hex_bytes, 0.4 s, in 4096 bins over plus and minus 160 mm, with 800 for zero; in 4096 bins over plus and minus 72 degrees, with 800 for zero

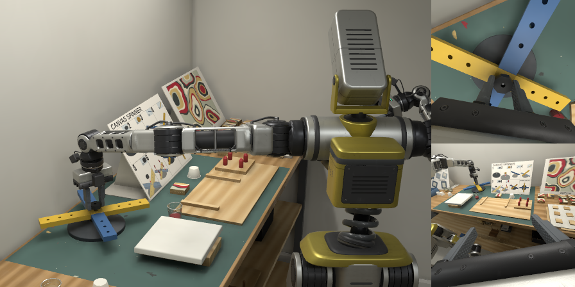R 530 602 1896, -94 34 -2, -6 -11 99, 110. L -365 795 1563, 0 100 0, 79 0 61, 34. Base. Camera 877, 0 35 94, 100 -1 0

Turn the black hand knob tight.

80080080080080080000080B805802800801D4EFF3800800800
